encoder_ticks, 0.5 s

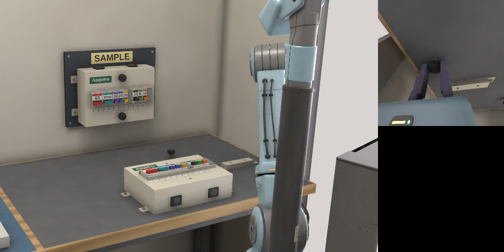R joints 42 27 -18 103 -5 60 -65, 338 -402 32, 1 1 -100, 28 96 1, 23. Torso joints 393. Base. Camera -511 980 621, 63 -72 -28, -75 -66 4
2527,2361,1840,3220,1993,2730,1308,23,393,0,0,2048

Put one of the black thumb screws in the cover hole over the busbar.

2525,2351,1839,3216,1982,2746,1302,13,393,0,0,2048
